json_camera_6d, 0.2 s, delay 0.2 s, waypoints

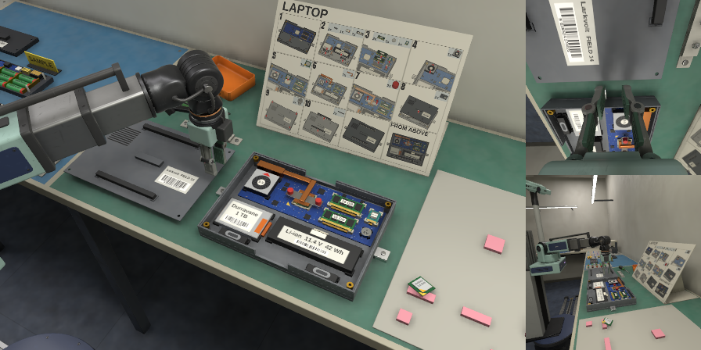R -101 -26 1062, 5 67 74, 47 -67 57, 26. Base. Camera 820, -6 -67 -74
{"arm": {"position": [-0.101, -0.026, 1.062], "rotation": [-0.880, -0.321, 0.350, 0.472, -0.671, 0.572], "gripper": 0.026}, "base": [0.000, 0.000, 0.000]}

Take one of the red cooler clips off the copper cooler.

{"arm": {"position": [0.019, 0.001, 1.028], "rotation": [-0.879, -0.321, 0.353, 0.474, -0.670, 0.571], "gripper": 0.026}, "base": [0.000, -0.001, 0.000]}
